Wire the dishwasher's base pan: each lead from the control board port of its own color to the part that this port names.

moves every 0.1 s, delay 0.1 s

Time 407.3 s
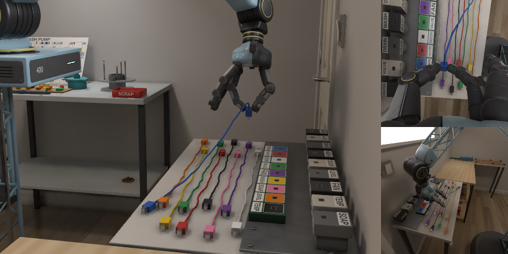C513 R542562591492591459401498516012t500480676i530598675m500515678r470598675e471430561

R519504499478501503500
R521507499478501503500
R525513498478500503500
R529520496479500503500
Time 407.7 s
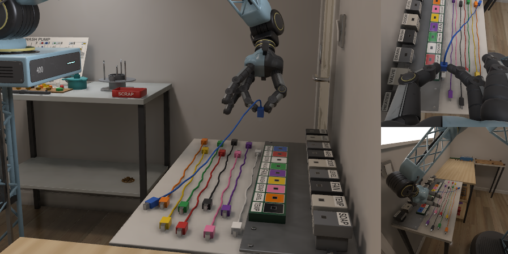C513 R550562590488578438402499518012t500480676i530595676m500515678r470595676e482440579

R529526496482500502500
R526530496485500502500
R519530495489500501500
R511527496493500500500
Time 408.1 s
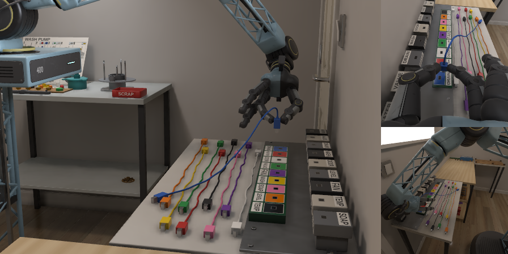C513 R562572589484558420402500520012t500480676i530595677m500515678r470595677e492461595

R505521497497499500500t500511496m500484493
R501513498t500509496m500486494
R500508499t500506498i500499500m500491497r500499500
hold
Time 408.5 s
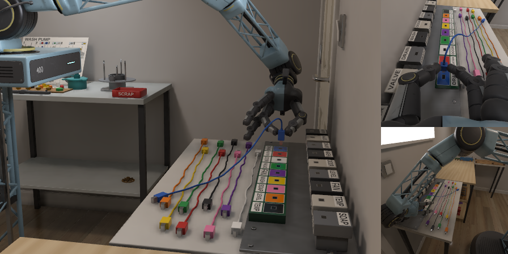C513 R564579588484555418402500519013t500479676i530595677m500515678r470595677e495471599

Rt500506498i500500499r500500499
Ri500501499r500501499
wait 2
R500501503499500500500
R500503507498501501500
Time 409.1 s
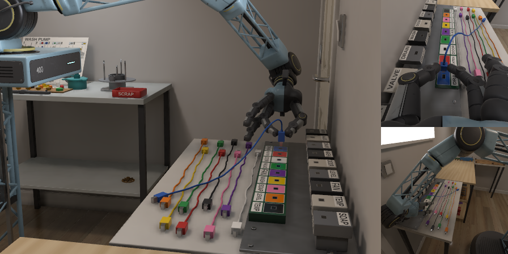C513 R564580588484555418402500519013t500479676i530594676m500515678r470594676e495472599

R501504509
R501504508498500502500
R501501504499500501500
hold
